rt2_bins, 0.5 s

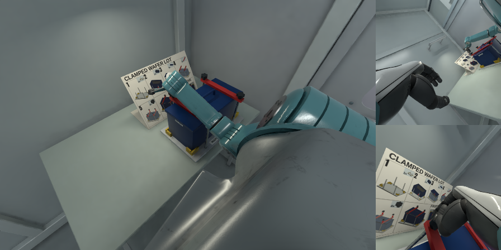R 532 -518 951, 28 -20 -94, 58 -75 33, 0, tips 21 44 80, 17 51 126, 6 43 75. L 298 290 1036, 40 -51 -76, -52 56 -64, 40, tips 15 -20 124, 22 -74 125, 4 -74 125. Base. Head -54 49. Camera 97 -63 1415, 39 -53 -75, -81 -59 0

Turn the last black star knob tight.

0 105 121 128 128 127 149 255 128 128 128 128 128 128 128 128 128 128 128 128 128 128 128 149 128 128 128 128 128 128 128 128 128 128 128 128 128 128
